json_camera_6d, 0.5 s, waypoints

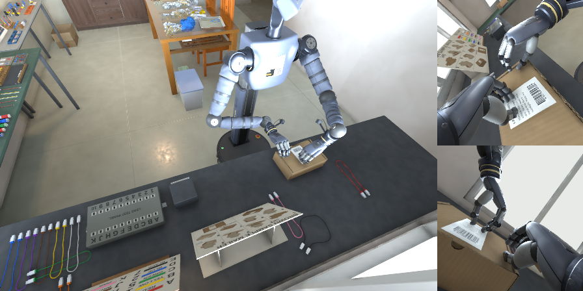R 378 49 1121, 27 95 17, 29 9 -95, 15, tips 16 35 123, 21 65 126, 4 65 125, -12 65 121, -27 67 109. L 486 64 1117, -2 61 79, 92 -30 25, 20, tips 15 -31 124, 21 -66 125, 4 -66 125, -12 -68 122, -27 -69 109. Base. Camera 1012, 2 -60 -80
{"right": {"position": [0.378, 0.049, 1.121], "rotation": [0.918, -0.310, 0.248, 0.288, 0.092, -0.953], "gripper": 0.015, "thumb": [0.016, 0.035, 0.123], "index": [0.021, 0.065, 0.126], "middle": [0.004, 0.065, 0.125], "ring": [-0.012, 0.065, 0.121], "little": [-0.027, 0.067, 0.109]}, "left": {"position": [0.486, 0.064, 1.117], "rotation": [-0.396, -0.734, 0.551, 0.918, -0.304, 0.254], "gripper": 0.020, "thumb": [0.015, -0.031, 0.124], "index": [0.021, -0.066, 0.125], "middle": [0.004, -0.066, 0.125], "ring": [-0.012, -0.068, 0.122], "little": [-0.027, -0.069, 0.109]}, "base": [0.000, 0.000, 0.000]}

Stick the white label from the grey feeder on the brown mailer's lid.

{"right": {"position": [0.378, 0.053, 1.123], "rotation": [0.919, -0.305, 0.249, 0.290, 0.097, -0.952], "gripper": 0.026, "thumb": [0.014, 0.023, 0.125], "index": [0.021, 0.065, 0.126], "middle": [0.004, 0.064, 0.125], "ring": [-0.013, 0.064, 0.122], "little": [-0.027, 0.067, 0.109]}, "left": {"position": [0.479, 0.048, 1.133], "rotation": [-0.395, -0.738, 0.547, 0.918, -0.307, 0.249], "gripper": 0.022, "thumb": [0.015, -0.029, 0.124], "index": [0.021, -0.066, 0.125], "middle": [0.004, -0.066, 0.125], "ring": [-0.012, -0.068, 0.122], "little": [-0.027, -0.069, 0.109]}, "base": [0.000, 0.000, 0.000]}
